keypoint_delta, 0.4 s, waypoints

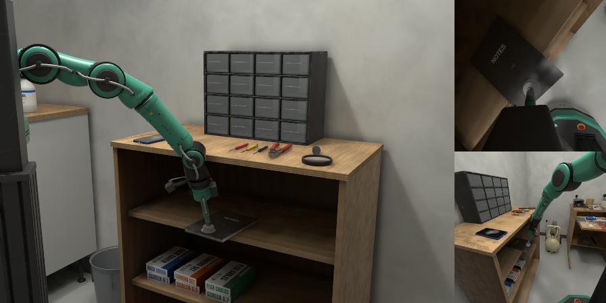R -54 562 1328, 15 96 24, 19 21 -96, 40. Camera 1170, 0 22 97, 100 0 0

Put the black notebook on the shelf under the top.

R492495488507491513508497515
